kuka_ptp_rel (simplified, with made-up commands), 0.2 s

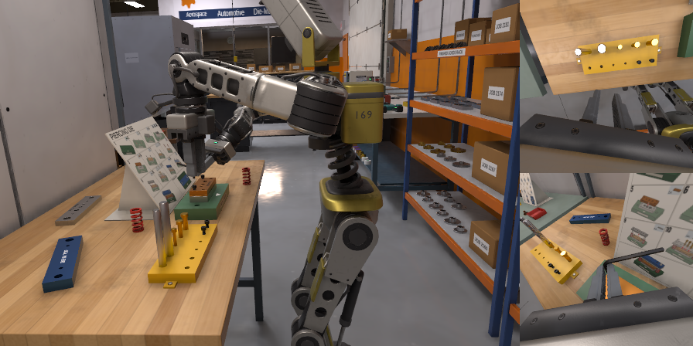R joints 74 35 -97 127 17 -51 69, 421 37 989, 59 61 -52, 72 -70 -1, 6. L joints 110 86 -93 117 99 -105 12, 335 385 1083, 0 0 -100, -34 -94 0, 23. Torso joints 449. Base. Camera 128 1194 1283, 8 -96 -25, -100 -8 -4

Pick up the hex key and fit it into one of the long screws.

R: PTP_REL {A1 -1.34, A2 -0.34, A3 -0.09, A4 -0.51, A5 -1.58, A6 -0.30, A7 0.46}
R: GRIP(0.1)
